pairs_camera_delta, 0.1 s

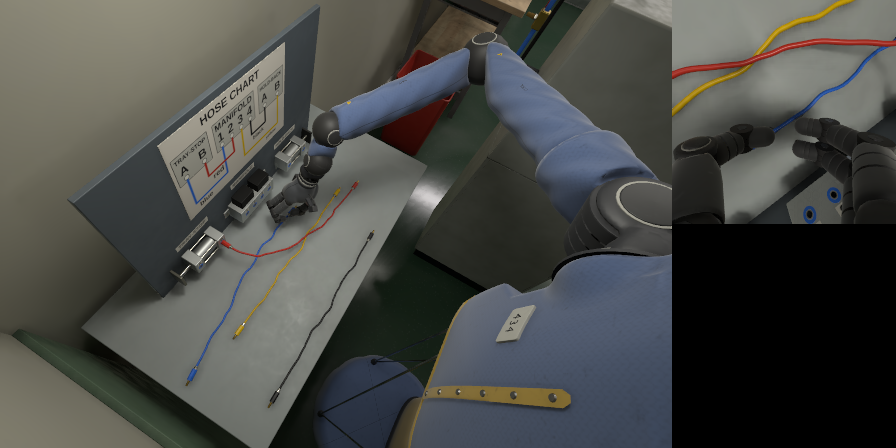R -161 -28 1125, -43 54 73, -80 15 -58, 21, tips 0 -22 159, 15 22 160, -15 21 160. Base. Camera 1011, 15 -49 -86

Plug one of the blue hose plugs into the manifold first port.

position x=+1 y=-2 z=+2 rotation rx=-3.9 ry=+14.9 rz=+10.1 thumb thumb_x=+0 thumb_y=+0 thumb_z=+0 index index_x=+0 index_y=+0 index_z=+0 middle middle_x=+0 middle_y=+0 middle_z=+0 | base forward=+0 left=+0 turn_left=+0.0
